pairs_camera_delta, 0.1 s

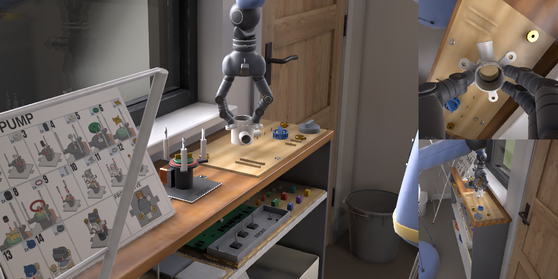R 90 -63 1646, 0 95 32, -100 -3 9, 44, tips 0 -33 176, 15 33 178, -15 33 178. Camera 1427, 0 -95 -32

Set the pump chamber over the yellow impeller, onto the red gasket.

position x=-7 y=-3 z=-13 rotation rx=-0.1 ry=-2.2 rz=-0.7 grip=-15 thumb thumb_x=+0 thumb_y=+14 thumb_z=-4 index index_x=+0 index_y=-12 index_z=-3 middle middle_x=+0 middle_y=-11 middle_z=-3
